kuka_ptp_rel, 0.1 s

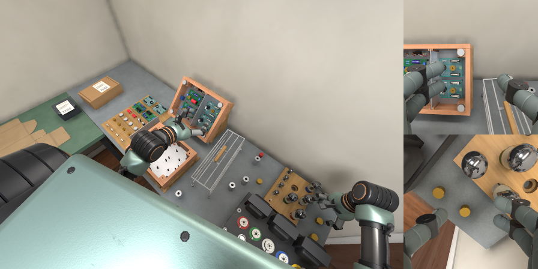R joints 2 21 98 21 -99 -28, 426 -346 968, -1 1 -100, 86 51 0, 51, tips 0 -35 145, 12 34 147, -12 34 147. L joints -26 16 140 14 -44 85, 472 219 1192, 90 -19 -38, -25 -96 -10, 59, tips 0 39 146, 12 -37 147, -12 -37 147. Torso joints 931. Base. Camera 117 31 1681, 50 24 -83, 43 -90 0

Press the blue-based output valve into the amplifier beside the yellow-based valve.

R: PTP_REL {A1 4.70, A2 -1.38, A3 -6.42, A4 -1.56, A5 1.61, A6 1.31}
R: GRIP(51.1)
L: PTP_REL {A1 -0.09, A2 -0.03, A3 0.09, A4 -0.04, A5 0.02, A6 -0.02}
L: GRIP(59.5)
